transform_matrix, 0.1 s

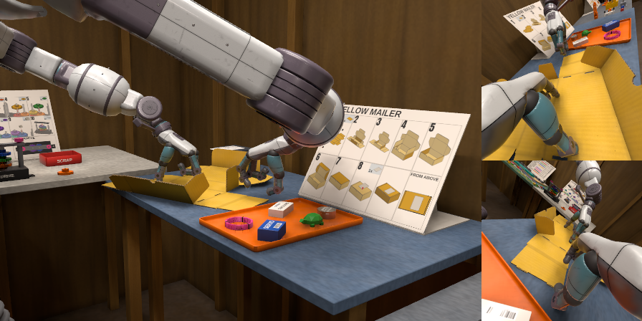R 678 -256 37, 0 16 -99, 1 99 16, 33, tips 23 21 140, 23 94 140, 8 55 93. L 676 25 19, -13 -5 -99, -39 92 0, 80, tips 24 11 151, 22 -123 154, 9 -54 93. Base. Camera -427 -907 362, 83 53 -19, 54 -84 0
right matrix: -1.000 0.005 0.004 0.678 0.006 0.986 0.165 -0.256 -0.004 0.165 -0.986 0.037; gripper: 0.033; thumb: 0.023 0.021 0.140; index: 0.023 0.094 0.140; middle: 0.008 0.055 0.093
left matrix: -0.914 -0.386 -0.125 0.676 -0.382 0.922 -0.054 0.025 0.137 -0.002 -0.991 0.019; gripper: 0.080; thumb: 0.024 0.011 0.151; index: 0.022 -0.123 0.154; middle: 0.009 -0.054 0.093
base: 0.000 0.000 0.000

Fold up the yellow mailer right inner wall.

right matrix: -1.000 0.007 0.007 0.683 0.008 0.990 0.141 -0.257 -0.006 0.141 -0.990 0.033; gripper: 0.030; thumb: 0.024 0.023 0.133; index: 0.024 0.093 0.135
left matrix: -0.909 -0.391 -0.141 0.672 -0.389 0.920 -0.045 0.029 0.147 0.014 -0.989 0.001; gripper: 0.064; thumb: 0.025 0.009 0.152; index: 0.021 -0.112 0.157
